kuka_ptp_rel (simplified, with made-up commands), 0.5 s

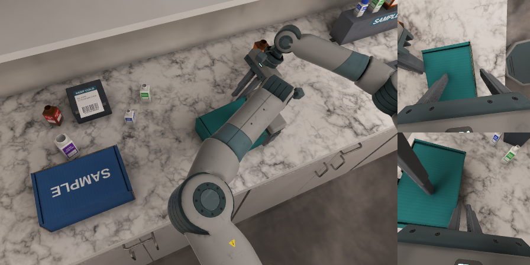R joints 92 31 -90 58 113 -73 -62, 803 -183 62, 11 46 -88, 99 -8 9, 16. L joints 104 2 -100 77 101 -72 -21, 655 -139 84, 14 -18 -97, -99 8 -15, 100. Torso joints 648. Base. Camera 385 333 872, 39 -33 -86, -57 -82 5

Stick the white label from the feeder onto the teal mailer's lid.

R: PTP_REL {A1 0.05, A2 0.10, A3 -0.02, A4 0.25, A5 -0.03, A6 0.06, A7 0.14}
L: PTP_REL {A1 1.92, A2 0.08, A3 2.17, A4 -0.83, A5 1.41, A6 -2.81, A7 -0.59}
L: GRIP(99.7)
